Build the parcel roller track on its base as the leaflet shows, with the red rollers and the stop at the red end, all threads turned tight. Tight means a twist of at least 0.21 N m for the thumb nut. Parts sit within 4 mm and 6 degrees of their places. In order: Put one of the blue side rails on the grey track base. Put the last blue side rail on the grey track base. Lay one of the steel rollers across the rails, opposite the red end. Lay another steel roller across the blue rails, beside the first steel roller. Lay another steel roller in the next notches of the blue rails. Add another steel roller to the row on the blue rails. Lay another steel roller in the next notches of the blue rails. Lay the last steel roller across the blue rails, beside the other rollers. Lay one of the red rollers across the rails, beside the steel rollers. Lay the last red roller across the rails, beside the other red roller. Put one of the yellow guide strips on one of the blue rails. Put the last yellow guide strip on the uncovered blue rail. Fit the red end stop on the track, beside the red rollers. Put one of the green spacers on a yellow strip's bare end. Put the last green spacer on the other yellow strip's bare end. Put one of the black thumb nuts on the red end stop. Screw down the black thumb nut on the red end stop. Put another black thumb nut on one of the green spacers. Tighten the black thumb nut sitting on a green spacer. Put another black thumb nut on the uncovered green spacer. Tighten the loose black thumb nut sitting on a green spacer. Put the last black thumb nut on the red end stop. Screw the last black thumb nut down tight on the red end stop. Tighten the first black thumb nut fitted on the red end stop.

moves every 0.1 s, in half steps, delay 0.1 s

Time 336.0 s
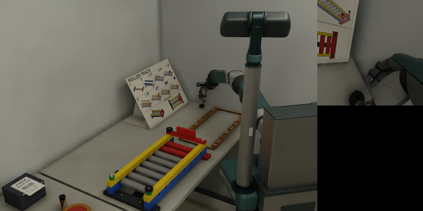C525 R567725764485599507496493600040t515520624i524575625m507574625e599657647

R500542500
R500534500
R500518500
hold
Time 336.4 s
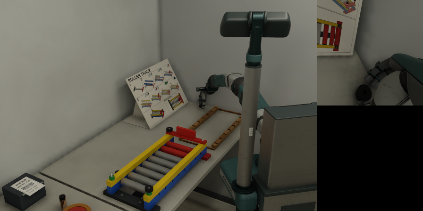C525 R567733764485599507496493600040t515520624i524575625m507574625e598660649

hold
Rt501505500i500495500m500495500
hold
Rt500505500i500495500m500495500
Rt500504500i500495500m500495500
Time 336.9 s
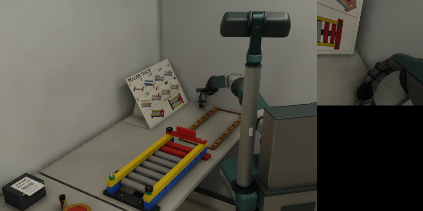C525 R567734764485599507496493600033t515523624i524571625m507571625e598661649

Rt500504500i500495500m500495500
Rt500504500i500495500m500495500
Rt500501500i499500500m500499500
Rt500506498i499498499m500498498
